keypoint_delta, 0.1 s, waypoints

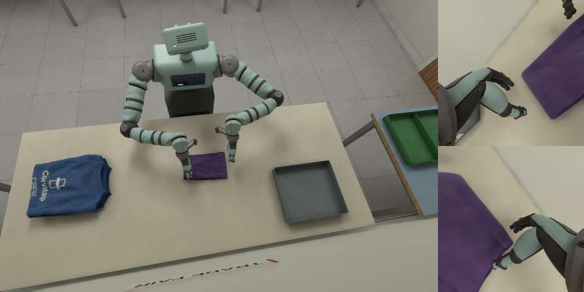R -94 1143 355, -1 100 3, 25 3 -97, 74, tips 12 -4 104, 18 83 105, 4 83 105. L 129 1114 433, 0 100 0, -16 0 99, 51, tips 13 -7 105, 18 -71 106, 3 -72 105. Base. Camera 1202, 6 92 40, 100 -6 0

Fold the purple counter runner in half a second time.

R496514498508500497492500503t500501500i500500500m500500500 L500500499501501505500501495t500498500i500501500m500500500 B500499500
